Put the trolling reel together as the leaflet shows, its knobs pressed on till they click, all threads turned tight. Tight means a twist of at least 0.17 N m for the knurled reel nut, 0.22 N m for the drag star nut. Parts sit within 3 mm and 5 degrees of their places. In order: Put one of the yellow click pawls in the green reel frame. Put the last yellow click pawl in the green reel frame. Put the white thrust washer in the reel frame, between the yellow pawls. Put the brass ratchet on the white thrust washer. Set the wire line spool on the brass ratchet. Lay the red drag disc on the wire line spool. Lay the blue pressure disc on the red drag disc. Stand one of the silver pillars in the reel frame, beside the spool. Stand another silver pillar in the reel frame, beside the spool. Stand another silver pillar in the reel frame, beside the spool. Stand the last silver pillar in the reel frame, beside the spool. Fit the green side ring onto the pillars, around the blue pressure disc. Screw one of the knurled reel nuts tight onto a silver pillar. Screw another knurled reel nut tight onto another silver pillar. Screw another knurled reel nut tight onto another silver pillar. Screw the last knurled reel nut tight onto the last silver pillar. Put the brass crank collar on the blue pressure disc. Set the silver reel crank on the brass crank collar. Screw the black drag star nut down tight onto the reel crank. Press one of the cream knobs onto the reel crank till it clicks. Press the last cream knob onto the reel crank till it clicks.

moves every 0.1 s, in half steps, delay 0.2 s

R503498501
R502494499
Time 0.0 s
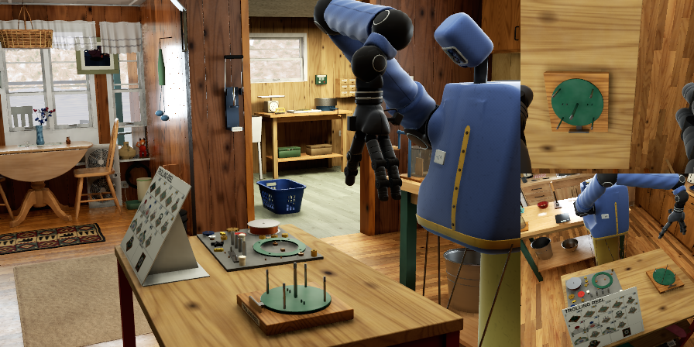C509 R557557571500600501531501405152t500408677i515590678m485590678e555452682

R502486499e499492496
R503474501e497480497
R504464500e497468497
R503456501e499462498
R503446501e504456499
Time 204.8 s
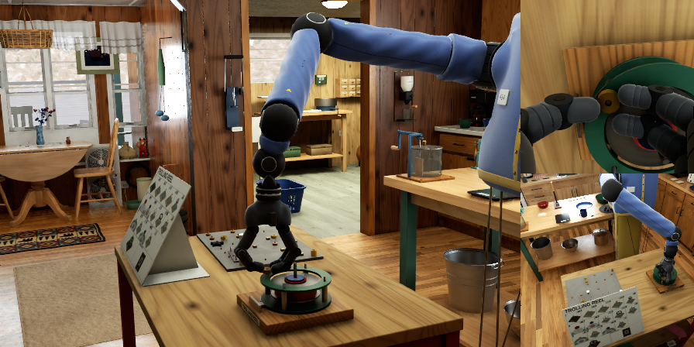C509 R500611588496600498590505542013t500482657i515519661m485516658e538464674

R506500498500392500500
R506500500500392500500e515466465
R504498500498392501500i500500499
R504498499498392501500
R502498499498394501500
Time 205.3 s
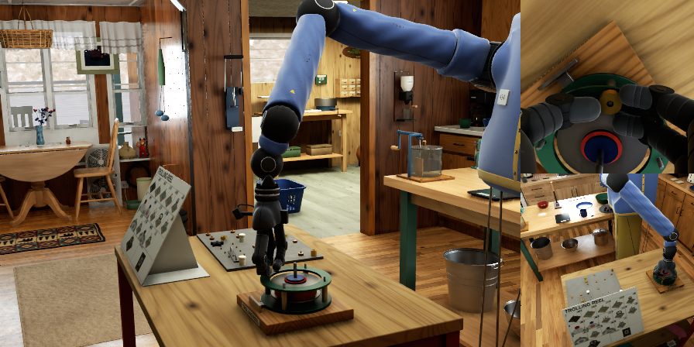C509 R500612588500600496513504599014t500482658i515521662m485516658e542452666

R504498499500400500500t500499500
R502496499501404502500t500499501m500497502e512490468
R504496499500406500500e503504484
R502498499498406501500m500502501e497512493
R499498498498434501500t500502499i500497499m500501500e495516498
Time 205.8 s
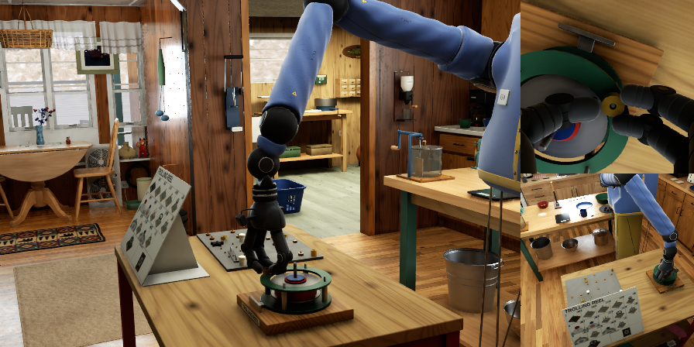C509 R501612588503600497429504570014t500481659i515521661m485514660e546447657

Rt500504498i500495498m500500499e491522505
R500498496500522500500t500505497i500495498m500498499e480538531
R500498496502566499500i500496498
R500498496502592499500t500504498i500496498m500496498
R500496496500604500500t500503499
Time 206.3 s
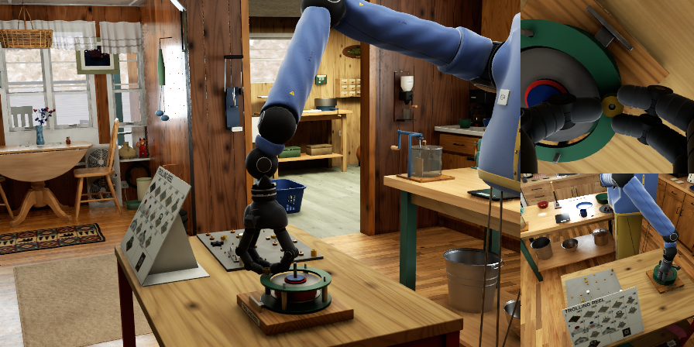C509 R500612588504600497423505564010t500484657i515518660m485515659e543452663

R500496496500610500500
R501496497500612500500
R501496497502610499500m500497499
R502496499502608499500
R504498499502606499500e490546519
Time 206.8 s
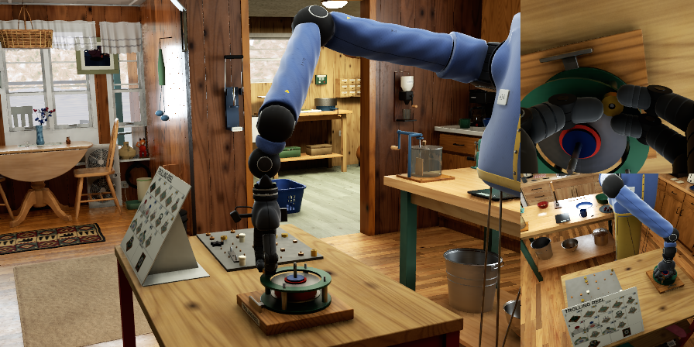C509 R500612587500600495510505599009t500485657i515518660m485514659e538464676

R504496499502604499500
R504496500502604499500
R504496500502604499500
R506498500502604499500
R506496500502600499500e496538500
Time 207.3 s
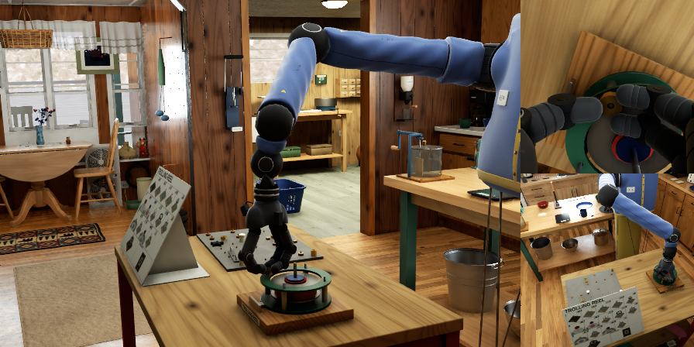C509 R499612588497600497587504549009t500484658i515517660m485513659e536475681

R506496500502594499500e498520490
R506496500503588501500t500505499i500497498
R507496497502592499500
R508498499500598500500e497542497
R506498500500602500500e498538494
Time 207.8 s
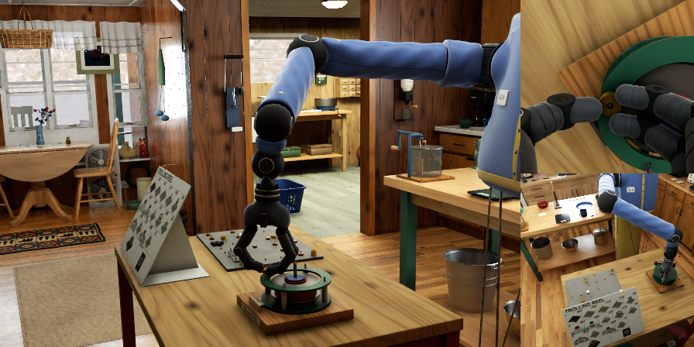C509 R499612588496600501594504465009t500483658i515516661m485513659e535483682

R507498497501604497500
R507498497501604497500
R507498497502604499500
R507498495502604499500e500538496
R507498495500604500500e502534499
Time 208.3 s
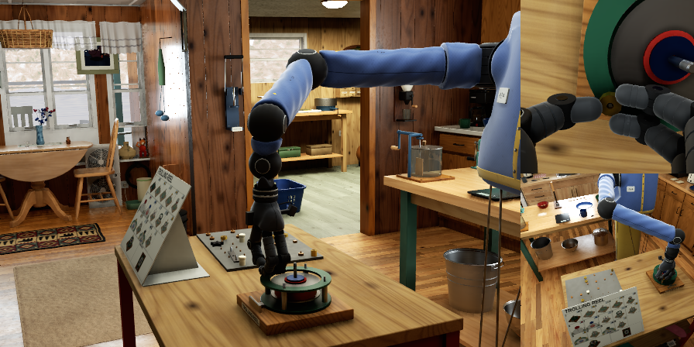C509 R499612589499600504526504404009t500484658i515517661m485513659e535492683

R507498495500604500500e499540498
R504498494499604498500e502538499
R504498494499604498500t500506497i500495496m500497500
R504498494500604500500
R504498494500602500500
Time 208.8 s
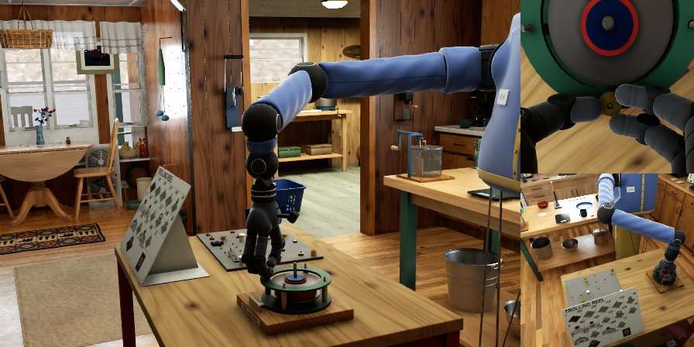C509 R500612589503600504437505423009t500484658i515517661m485513659e535501684

R502498495500600500500e502528510
R502498495500600500500
R502498495500586500500t500504499i500497498m500499500e502520506
R500498494499550498500t500501500i500499500e503502501
Rt500499500i500501500m500501500e499486498
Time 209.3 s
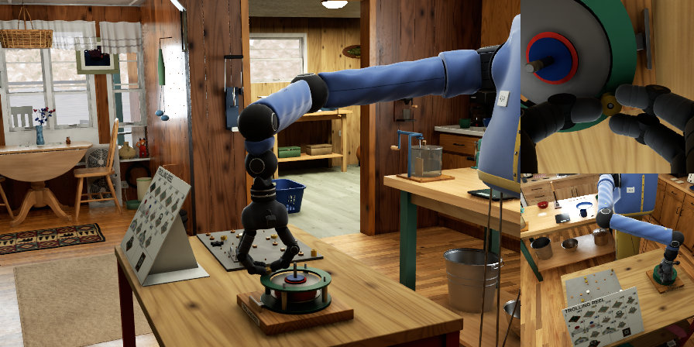C509 R501612589504600501400504501008t500484658i515517661m485513659e535508687

R500498496t500498500i500503500m500503500
Rt500498500i500503500
Rt500498500
Rm500502501
R503496497501488502500m500503501
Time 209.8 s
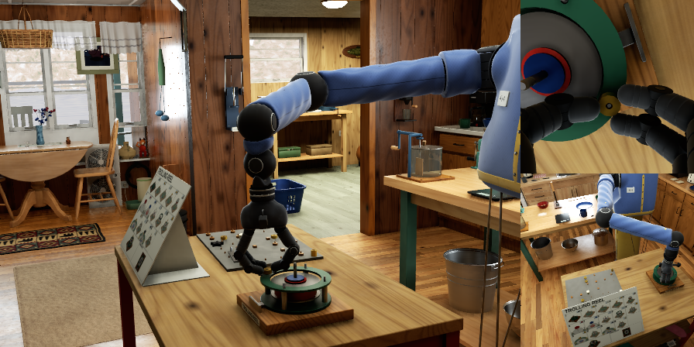C509 R500612588505600500400505508013t500481658i515519661m485514658e535506687

R503494497499452503500
R500494496498416501500m500503501e498470484
R500494496500404500500m500503501e498438473
R503496497501406502500i500500499
R502496499501406502500m500501500e499458479
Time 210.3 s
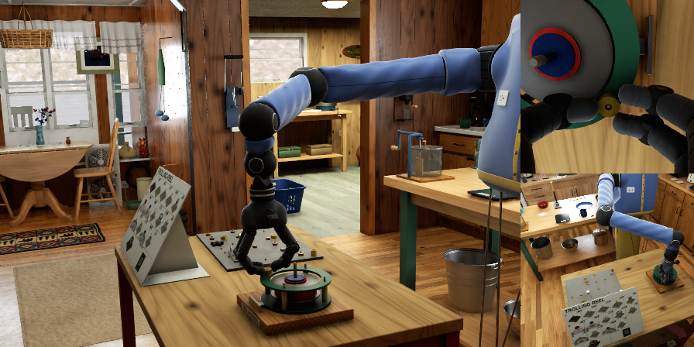C509 R500612588504600501409504459016t500480658i515520661m485517659e535499684

R501498502500402500500
R500498500500398500500t500501500e502464478
R501498497500396500500
R503496497501396502500
R501498497501394502500e503462486
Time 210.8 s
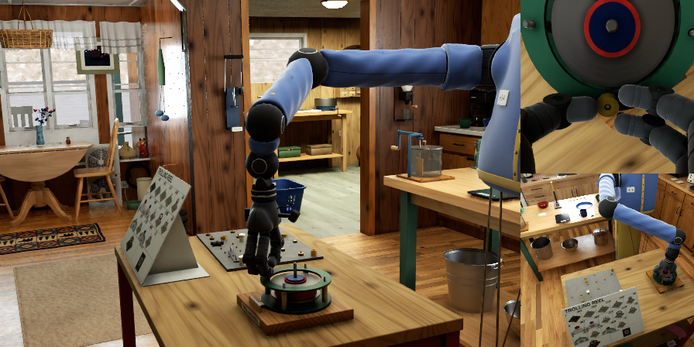C509 R500612588501600504476504403017t500480659i515520660m485518659e535487680

R501498497500394500500
R500498496500402500500
R502498495500410500500
R503498497500410500500
R503498497498404501500
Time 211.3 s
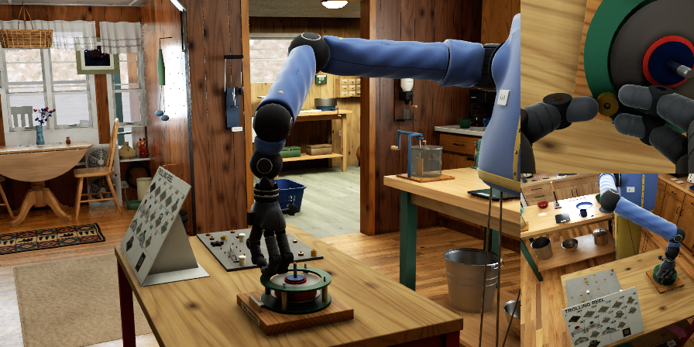C509 R499612588497600504563505422016t500480659i515520660m485518659e536478678

R504498494498396501500
R507500495501392502500
R505498496501392502500t500502499e508462486
R506500498500392500500
R506498498498390501500e509462479
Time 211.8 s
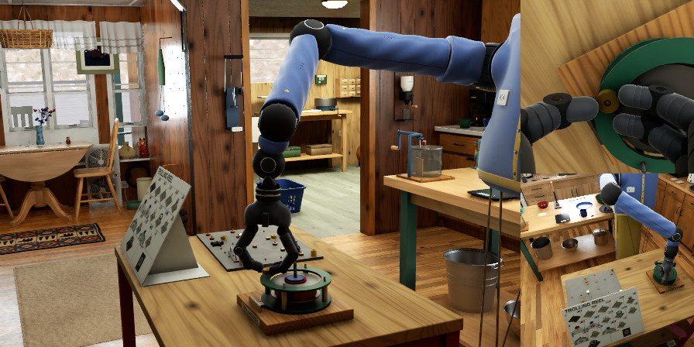C509 R499612588496600500600504506016t500480658i515520660m485517659e537468675

R506498498498390501500
R504496499498392501500t500501500
R504498500498392501500i500499500e512466470
R504498500501392502500
R502496499499392503500
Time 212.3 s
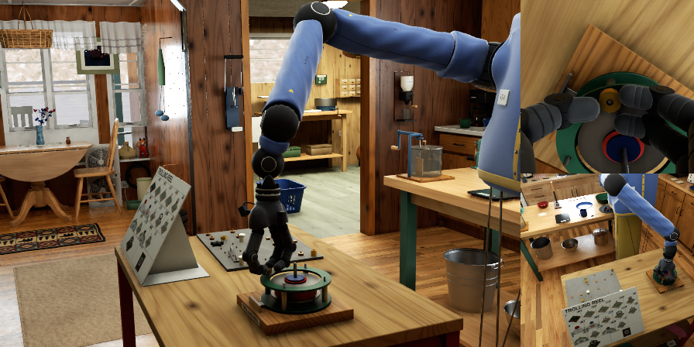C509 R500612588498600496548504587015t500481658i515520660m485518659e541457670

R504498499498392501500t500499500i500499500
R502498499500394500500i500498500e519474453
R504498499500400500500
R503496497500404500500t500504501i500498499m500496501e509494473
R504498499500406500500i500498499e499510492
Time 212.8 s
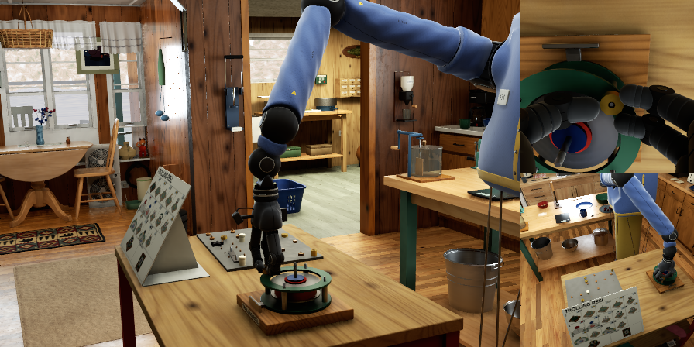C509 R500612588502600496455504589016t500481658i515521661m485518659e546447658

R503500501500408500500m500501501e497514493
R499498498498438501500t500499499i500497498m500501500e495516498
Rt500500498i500496498m500500499e491520510
R500498496500528500500t500502497i500495497m500497498e479538536
R500498496502570499500t500503498i500495498m500497499
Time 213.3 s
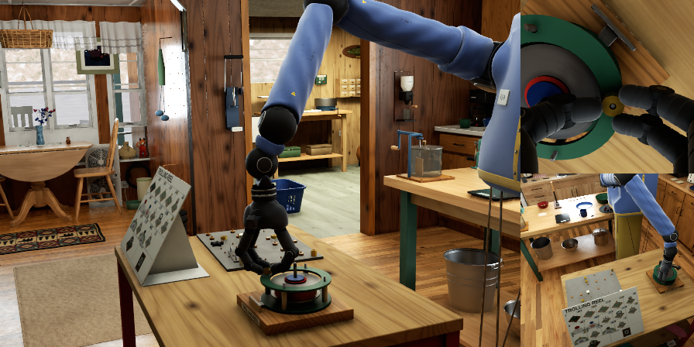C509 R501612588504600498411505546012t500483658i515519660m485516659e545448658

R500498496500594500500t500503499i500495498
R502496495501606502500
R502496495500610500500t500503499
R501496497502610499500i500495498m500496499
R501496497502610499500t500503499
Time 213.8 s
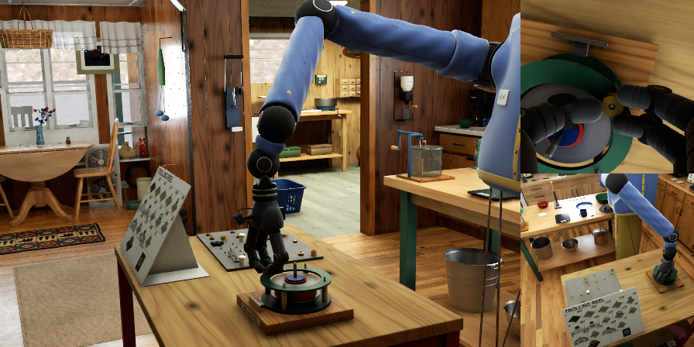C509 R500612588501600496471505596009t500485657i515518660m485516659e540459671

R504498499500610500500
R504498499500608500500i500495497e489548521
R504498499502606499500
R504498499502606499500m500498499
R504498499502606499500
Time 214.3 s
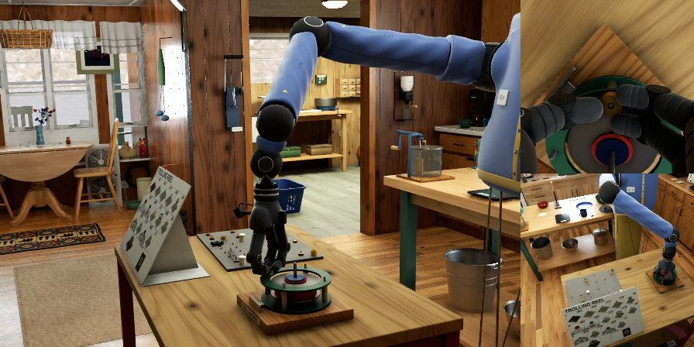C509 R499612588498600496563504577009t500484658i515517661m485514659e537470679

R506498500502606499500
R506498500502602499500e496538500
R506496500502594499500e498522490
R506496498502588499500
R507496497500594500500e498532494
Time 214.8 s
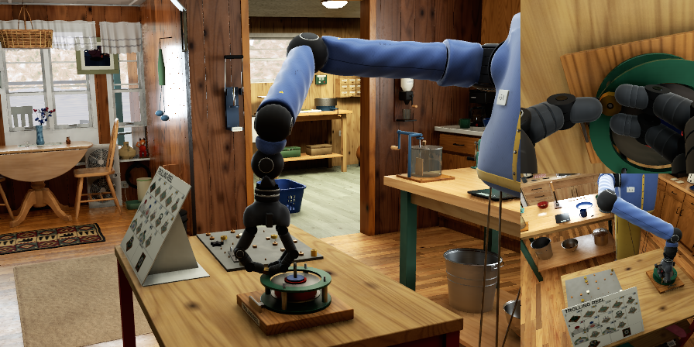C509 R499612588496600500600504497009t500484658i515516661m485514659e535479682

R507496497500602500500
R507498497502604499500
R507498497501606497500
R507496497501606497500
R507498497500606500500
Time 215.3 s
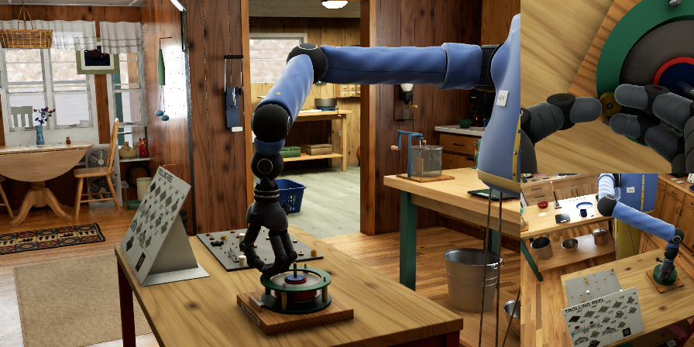C509 R499612589497600503559504420009t500483658i515516661m485513659e535489682

R507498495500606500500e498536494
R507496495499606498500e497532493
R507496495499606498500e499538498
R504496494499606498500e500540500
R504496494500604500500
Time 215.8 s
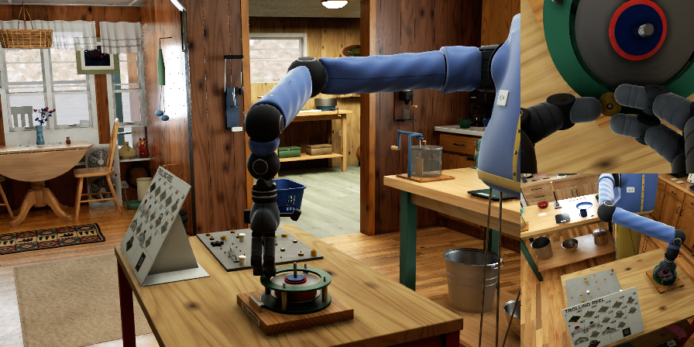C509 R500612589501600504468504405009t500483658i515516661m485513659e535498684

R504496494500604500500m500499500
R504496494500602500500
R502496495499602498500e502534506
R502496495499602498500e502526506
R502496495500586500500t500503499i500498498m500499500e501512508
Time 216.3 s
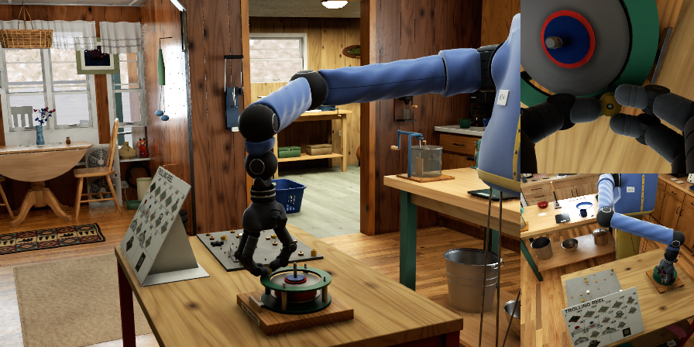C509 R501612589504600502405505469009t500483658i515516661m485514659e535507686

R500496496500548500500t500501500i500499500m500499500
R500496496t500499500i500501500m500501500e500490500
Rt500497500i500503500m500503500
hold
hold
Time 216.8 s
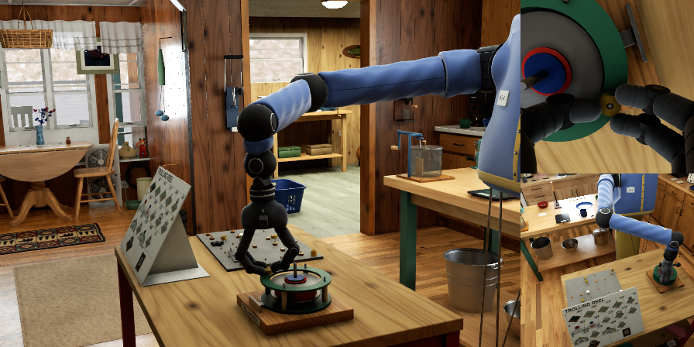C509 R501612588505600500400505507011t500482658i515518661m485514659e535506687

hold
hold
hold
R501496497501462502500e499460485
R501494497501424502500e499440479
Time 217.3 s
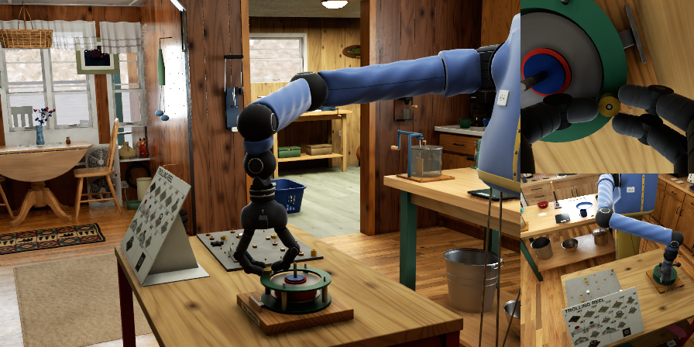C509 R501612588505600500400505507015t500480658i515520661m485516659e535506687

R500492496501404502500m500502501
R504500499500400500500
R501496502500398500500e499464481
R501496502501398502500
R502496499501396502500
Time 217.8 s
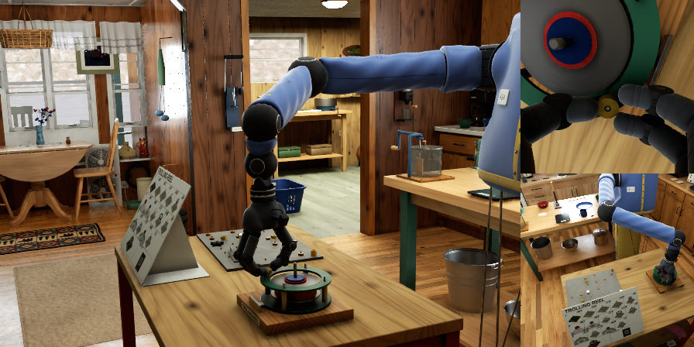C509 R500612588503600503427504432016t500480658i515520661m485517660e535493683

R503498497500396500500i500499499e502468482
R501498497500396500500t500500501
R501498497500396500500
R501498497500394500500e505460483
R500498496500396500500
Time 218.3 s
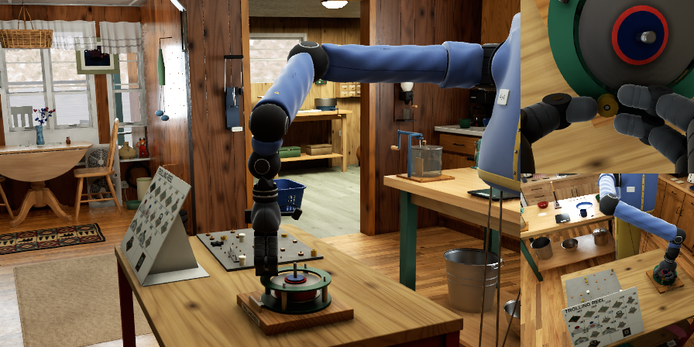C509 R500612589500600504514505401016t500480658i515519660m485518660e535484679

R502498495501404502500t500501500e502482495
R503500497499410503500
R501498497498406501500t500502500
R505500496500398500500e506466487
R507498495501394502500
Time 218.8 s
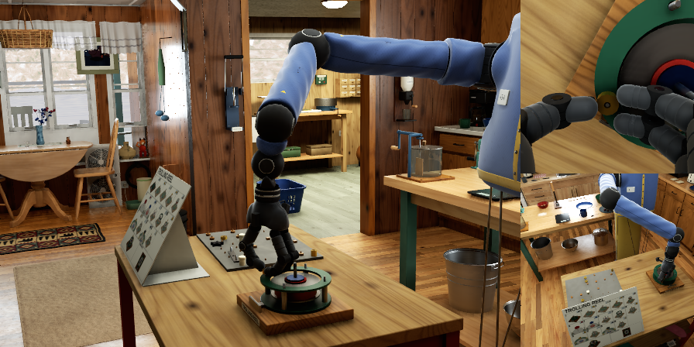C509 R499612588496600502586504449016t500480659i515518660m485518660e536475678

R505498496501392502500t500502499e509458484
R506500500500392500500m500502501
R506498498498392501500
R506498498498392501500t500501500i500495500m500496500e511462479
R504500499498392501500t500500501m500495500
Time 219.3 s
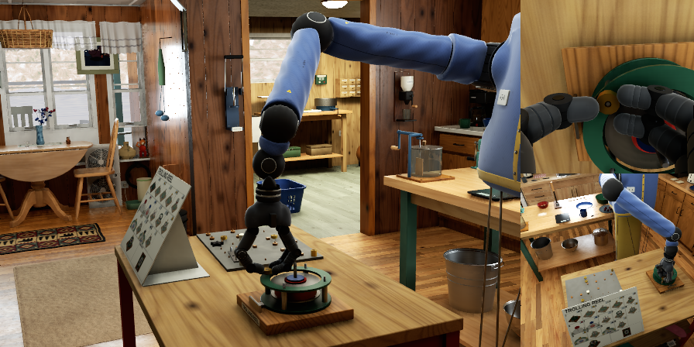C509 R500612588496600498590504544015t500481658i515518660m485518660e538464674

R504498499501396502500i500499500m500501500
R504498499501432502500t500502499i500499498m500501499
R501498497500480500500t500505498i500497498m500500499e497510503
R501498497497538499500t500505497i500495497
R499498498500584500500t500503498i500496498
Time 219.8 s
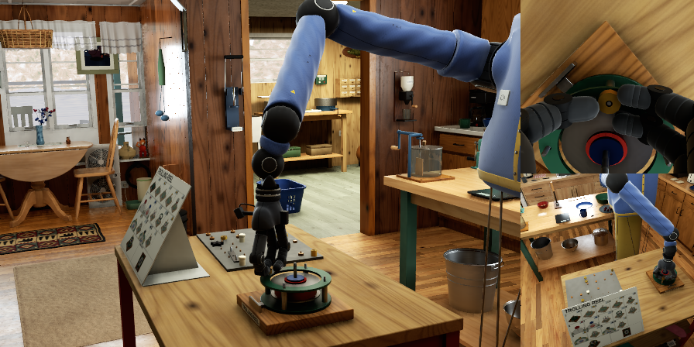C509 R500612588498600497541504591013t500482658i515519661m485516659e541456669

R500498500500606500500i500495498
R502498499500610500500m500499499e487550516
R503496501502608499500t500504498m500498499
R503498501502606499500
R503498501500606500500t500506498i500495498m500498500e491550510
